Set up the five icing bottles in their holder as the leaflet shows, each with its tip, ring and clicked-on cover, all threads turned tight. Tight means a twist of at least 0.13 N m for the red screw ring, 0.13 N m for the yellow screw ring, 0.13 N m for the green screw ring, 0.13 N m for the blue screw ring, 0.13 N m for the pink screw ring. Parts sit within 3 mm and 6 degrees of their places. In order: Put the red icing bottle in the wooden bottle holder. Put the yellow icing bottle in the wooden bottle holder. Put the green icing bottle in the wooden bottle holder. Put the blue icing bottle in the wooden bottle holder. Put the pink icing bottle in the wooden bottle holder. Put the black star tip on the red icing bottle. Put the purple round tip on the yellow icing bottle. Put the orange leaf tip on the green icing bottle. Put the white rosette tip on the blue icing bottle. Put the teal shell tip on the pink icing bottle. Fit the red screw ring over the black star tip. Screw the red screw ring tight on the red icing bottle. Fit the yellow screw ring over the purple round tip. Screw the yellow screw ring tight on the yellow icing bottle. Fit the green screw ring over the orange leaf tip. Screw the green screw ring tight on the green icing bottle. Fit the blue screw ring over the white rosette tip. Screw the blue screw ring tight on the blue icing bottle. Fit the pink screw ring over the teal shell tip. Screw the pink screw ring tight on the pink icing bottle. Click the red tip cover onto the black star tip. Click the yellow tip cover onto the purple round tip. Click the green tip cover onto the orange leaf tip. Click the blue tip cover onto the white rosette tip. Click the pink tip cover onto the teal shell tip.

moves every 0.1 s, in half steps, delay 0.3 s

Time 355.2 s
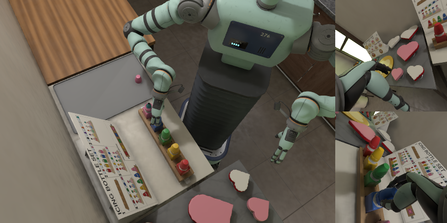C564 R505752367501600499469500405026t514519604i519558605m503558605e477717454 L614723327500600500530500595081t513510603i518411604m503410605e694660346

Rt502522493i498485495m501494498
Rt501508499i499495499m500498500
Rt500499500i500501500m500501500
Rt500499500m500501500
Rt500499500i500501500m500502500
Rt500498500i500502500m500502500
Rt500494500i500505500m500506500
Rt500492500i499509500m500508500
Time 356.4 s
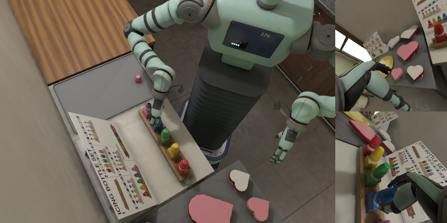C564 R505753367501600499469500405043t513511605i519567605m503567605e477717455 L614723327500600500530500595081t513510603i518411604m503410605e694660346

R498446502
R486442497
R471452492
R445474485
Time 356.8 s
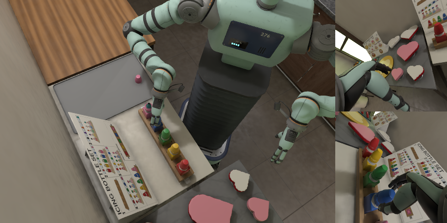C564 R505749367501600499469500405045t513510605i518568605m504568605e476716454 L614723327500600500530500595081t513510603i518411604m503410605e694660346

R423496481
R409510483
R403518488
R402520496
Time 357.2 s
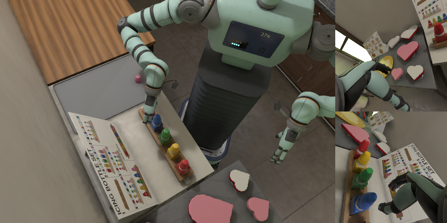C564 R496741364501600500469500405045t513511605i518568605m504568605e471710452 L614723327500600500530500595081t513510603i518411604m503410605e694660346

R404520508
R414522531e500484538
R427522553
R452520575
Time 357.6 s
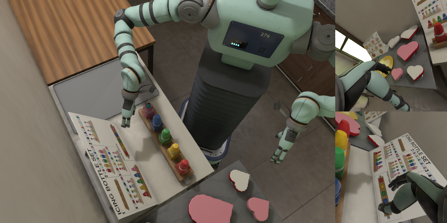C564 R474746362501600500469500405045t513511605i518568605m504568605e468703456 L614723327500600500530500595081t513510603i518411604m503410605e694660346

R477520592
R498522598500500504500
R516522597
R528522596
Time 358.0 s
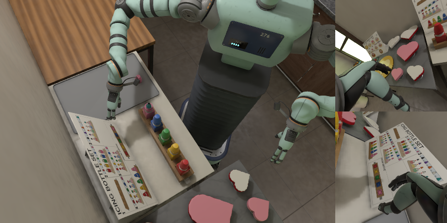C564 R460751375501600499469500405045t513511605i518568605m504568605e468698468 L614723327500600500530500595081t513510603i518411604m503410605e694660346

R532522594
R538522594e559492577
R542520592
R542520592
